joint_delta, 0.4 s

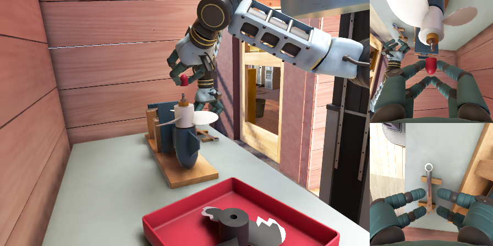R joints 26 80 -78 117 50 -52 39, 271 -339 77, 0 0 -100, 98 20 0, 17, tips 19 -17 109, 19 16 109, -19 17 109, -19 -17 109. L joints 10 -5 -28 107 -142 82 46, 425 -106 288, 15 -77 -62, 98 19 0, 15, tips 18 15 131, 19 -17 131, -19 -6 130, -19 5 130. Torso joints 839. Base. Camera 605 536 355, -26 -92 -29, -96 29 -7

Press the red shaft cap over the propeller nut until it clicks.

R500500500499501500499500t500500500i500500500m500500500r500500500 L505500495471502473490485t500490497i500516494m500515493r500486493 B500500500
